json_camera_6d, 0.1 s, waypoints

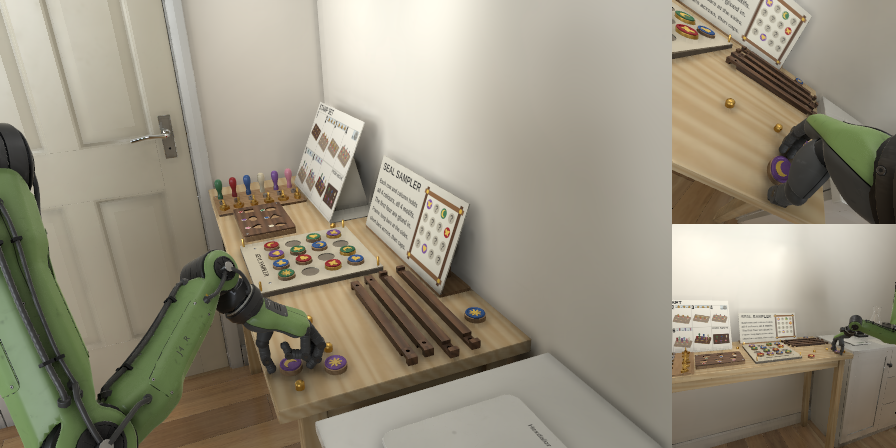R -78 237 864, 7 92 39, 97 -15 18, 50, tips 15 14 125, 23 80 126, 6 79 125, -10 40 66. Base. Camera 561, -7 -92 -39
{"arm": {"position": [-0.078, 0.237, 0.864], "rotation": [-0.223, -0.363, 0.905, 0.972, -0.149, 0.180], "gripper": 0.050, "thumb": [0.015, 0.014, 0.125], "index": [0.023, 0.080, 0.126], "middle": [0.006, 0.079, 0.125], "ring": [-0.010, 0.040, 0.066]}, "base": [0.000, 0.000, 0.000]}

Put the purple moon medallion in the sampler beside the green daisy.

{"arm": {"position": [-0.078, 0.238, 0.865], "rotation": [-0.216, -0.364, 0.906, 0.974, -0.142, 0.175], "gripper": 0.049, "thumb": [0.015, 0.017, 0.125], "index": [0.024, 0.077, 0.126], "middle": [0.006, 0.077, 0.125], "ring": [-0.010, 0.040, 0.065]}, "base": [0.000, 0.000, 0.000]}
